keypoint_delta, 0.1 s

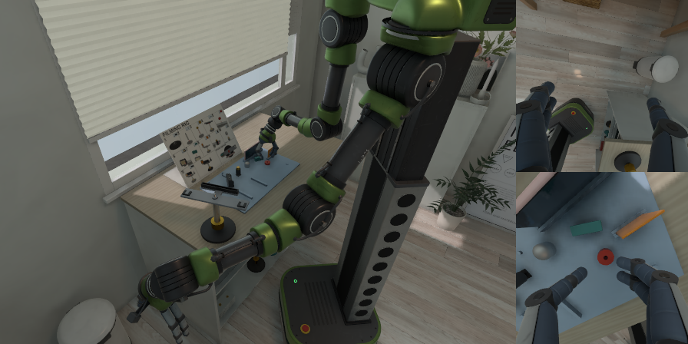R 55 931 1376, 0 100 -1, 92 0 40, 41, tips 0 -30 145, 12 29 147, -12 28 147. L -243 782 407, -9 100 -4, -84 -6 54, 126, tips 0 75 145, 12 -74 147, -12 -74 147. Base. Camera 1803, 1 60 80, 100 -1 0

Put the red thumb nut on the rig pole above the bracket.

R502502504496501501504500504t500499500i500500500m500500500 L500500500 B500500500
